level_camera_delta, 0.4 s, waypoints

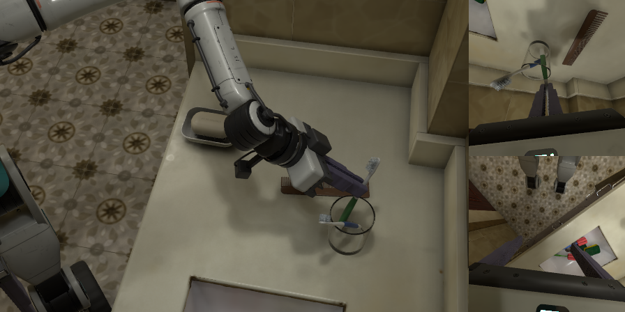R -343 727 251, 0 100 0, 84 0 55, 128. L 185 884 569, 71 70 3, -19 16 97, 8. Camera 1017, -3 81 59, 100 3 0

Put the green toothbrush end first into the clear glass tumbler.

R500500500 L500501500500500500536
